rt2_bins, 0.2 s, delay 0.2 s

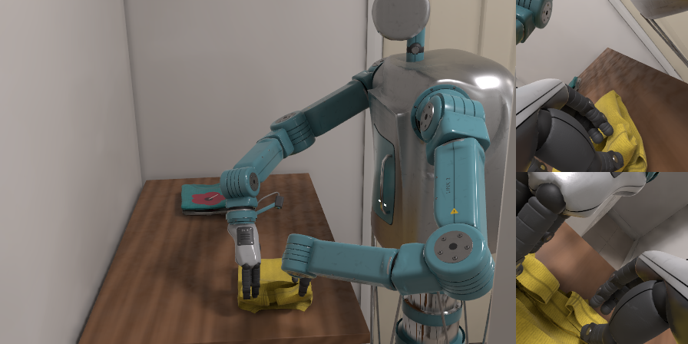R 454 176 49, 0 -15 -99, -1 99 -15, 23, tips 15 28 124, 21 65 126, 4 67 126. L 348 176 49, 1 -33 -94, -1 94 -33, 22, tips 15 -28 124, 21 -64 125, 4 -66 125. Base. Camera 458 1301 683, -2 -95 -32, -100 3 -3

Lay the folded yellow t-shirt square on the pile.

0 128 130 127 132 128 128 180 128 128 128 128 128 128 128 128 128 128 130 128 135 129 128 178 128 128 128 128 129 128 128 128 128 128 128 128
